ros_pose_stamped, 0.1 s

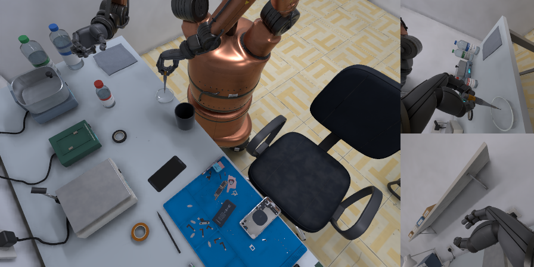R 464 -349 384, 79 60 15, 59 -80 12, 29, tips 13 18 105, 20 60 105, 5 60 105, -9 34 55. L 280 -231 128, 31 -26 -91, 4 96 -26, 5, tips 7 -30 102, 18 -47 105, 5 -49 106, -8 -26 62. Camera 874 -42 793, -47 -3 -88, -13 99 3
right_pose: {position: {x: 0.4639, y: -0.3489, z: 0.3836}, orientation: {x: -0.604, y: -0.245, z: -0.732, w: 0.198}}
right_gripper: {position: 0.0295}
right_thumb: {thumb_x: 0.0128, thumb_y: 0.0181, thumb_z: 0.1046}
right_index: {index_x: 0.0202, index_y: 0.0599, index_z: 0.1053}
right_middle: {middle_x: 0.0050, middle_y: 0.0605, middle_z: 0.1055}
right_ring: {ring_x: -0.0085, ring_y: 0.0337, ring_z: 0.0551}
left_pose: {position: {x: 0.2799, y: -0.2306, z: 0.1277}, orientation: {x: 0.000, y: 0.978, z: -0.135, w: 0.161}}
left_gripper: {position: 0.0054}
left_thumb: {thumb_x: 0.0072, thumb_y: -0.0297, thumb_z: 0.1024}
left_index: {index_x: 0.0184, index_y: -0.0466, index_z: 0.1050}
left_middle: {middle_x: 0.0048, middle_y: -0.0487, middle_z: 0.1059}
left_ring: {ring_x: -0.0078, ring_y: -0.0260, ring_z: 0.0618}

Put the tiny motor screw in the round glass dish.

right_pose: {position: {x: 0.4639, y: -0.3487, z: 0.3837}, orientation: {x: -0.604, y: -0.245, z: -0.732, w: 0.198}}
right_gripper: {position: 0.0297}
right_thumb: {thumb_x: 0.0130, thumb_y: 0.0182, thumb_z: 0.1046}
right_index: {index_x: 0.0202, index_y: 0.0597, index_z: 0.1053}
right_middle: {middle_x: 0.0050, middle_y: 0.0607, middle_z: 0.1055}
right_ring: {ring_x: -0.0085, ring_y: 0.0338, ring_z: 0.0548}
left_pose: {position: {x: 0.2797, y: -0.2304, z: 0.1175}, orientation: {x: 0.000, y: 0.978, z: -0.135, w: 0.161}}
left_gripper: {position: 0.0000}
left_thumb: {thumb_x: 0.0095, thumb_y: -0.0354, thumb_z: 0.1009}
left_index: {index_x: 0.0178, index_y: -0.0422, index_z: 0.1035}
left_middle: {middle_x: 0.0048, middle_y: -0.0458, middle_z: 0.1047}
left_ring: {ring_x: -0.0080, ring_y: -0.0257, ring_z: 0.0617}
